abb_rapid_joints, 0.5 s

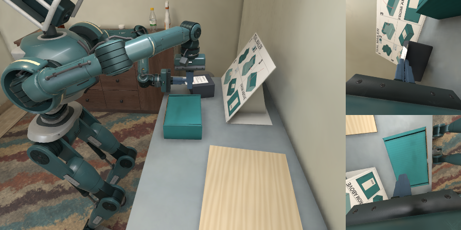R joints 111 5 -106 61 -65 89 -39, 537 -8 185, 0 0 -100, -100 -3 0, 0. L joints 78 55 -121 125 -32 -84 28, 504 234 77, 100 7 -4, -4 -2 -100, 0. Torso joints 346. Base. Camera 569 -829 632, -10 81 -58, 99 10 -4
T_ROB_R: MoveAbsJ [111.4,5.0,-105.7,61.1,-64.9,88.8,-38.8], vmax, fine, tool0;
T_ROB_R: g_MoveTo 0.0;
T_ROB_L: MoveAbsJ [78.4,55.1,-121.1,125.4,-32.3,-83.9,28.1], vmax, fine, tool0;
T_ROB_L: g_MoveTo 0.2;
Set_torso [346.5];
Set_base [0.0,0.0,0.0];

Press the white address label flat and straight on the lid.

T_ROB_R: MoveAbsJ [111.2,5.1,-105.8,61.3,-65.0,88.5,-38.7], vmax, fine, tool0;
T_ROB_L: MoveAbsJ [84.7,56.8,-117.8,130.9,-24.8,-82.3,22.3], vmax, fine, tool0;
T_ROB_L: g_MoveTo 0.8;
Set_torso [348.9];
Set_base [-0.1,0.1,0.0];
